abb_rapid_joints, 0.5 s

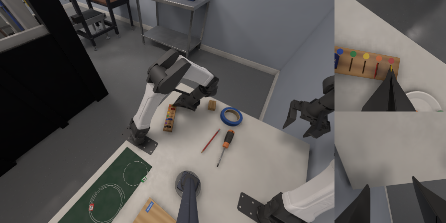R joints 0 24 74 81 89 1, 397 -297 127, 2 1 -100, 1 100 1, 75. L joints 30 28 99 75 108 -37, 321 240 39, -16 45 -88, 94 33 -1, 0. Camera -98 37 635, 49 29 -82, 51 -86 0
T_ROB_R: MoveAbsJ [0.1,23.5,74.5,80.8,89.5,0.8], vmax, fine, tool0;
T_ROB_R: g_MoveTo 75.0;
T_ROB_L: MoveAbsJ [29.9,28.3,99.1,75.2,107.9,-37.2], vmax, fine, tool0;
T_ROB_L: g_MoveTo 0.4;

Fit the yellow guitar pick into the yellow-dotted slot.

T_ROB_L: MoveAbsJ [30.1,25.8,96.0,80.8,107.9,-37.0], vmax, fine, tool0;
T_ROB_L: g_MoveTo 0.0;
